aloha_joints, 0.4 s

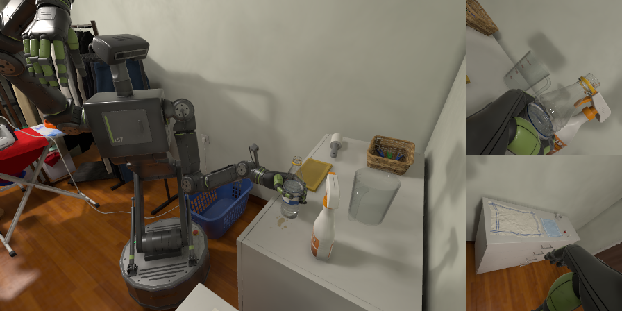R joints 145 6 -88 60 -76 102 -124, 427 9 467, 0 0 -100, 100 0 0, 96, tips 15 -12 123, 21 106 124, 4 106 125, -13 107 122, -28 104 102. L joints 20 -1 47 110 11 -36 66, 508 546 100, 100 2 -1, 2 -100 0, 19, tips 16 -29 122, 21 -66 123, 4 -60 124, -12 -65 121, -27 -83 110. Torso joints 344. Camera 1033 276 562, -86 13 -49, 17 99 -3
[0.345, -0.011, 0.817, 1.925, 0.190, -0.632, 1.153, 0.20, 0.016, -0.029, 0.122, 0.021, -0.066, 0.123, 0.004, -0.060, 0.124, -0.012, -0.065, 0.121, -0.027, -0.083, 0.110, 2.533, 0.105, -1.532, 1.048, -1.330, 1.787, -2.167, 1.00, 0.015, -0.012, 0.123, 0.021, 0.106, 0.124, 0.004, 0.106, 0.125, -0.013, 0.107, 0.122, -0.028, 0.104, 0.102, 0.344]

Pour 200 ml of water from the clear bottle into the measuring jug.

[0.358, -0.006, 0.818, 1.937, 0.183, -0.657, 1.155, 0.04, 0.017, -0.056, 0.112, 0.020, -0.048, 0.118, 0.005, -0.052, 0.120, -0.012, -0.060, 0.120, -0.027, -0.083, 0.110, 2.534, 0.107, -1.532, 1.050, -1.330, 1.787, -2.166, 1.00, 0.015, -0.012, 0.123, 0.021, 0.106, 0.124, 0.004, 0.106, 0.125, -0.013, 0.107, 0.122, -0.028, 0.104, 0.102, 0.344]
